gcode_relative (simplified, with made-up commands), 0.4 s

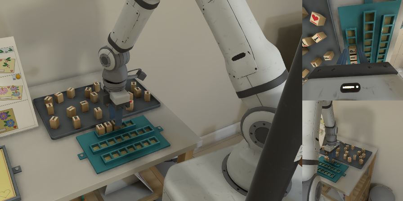R 459 216 56, -1 0 -100, -100 -9 1, 34. Base. Camera -284 480 670, 73 -38 -57, -43 -90 5

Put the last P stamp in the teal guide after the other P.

G91 G1 X40.8 Y-56.9 Z16.6 A-0.2 B0.0 C-9.0 S33.8
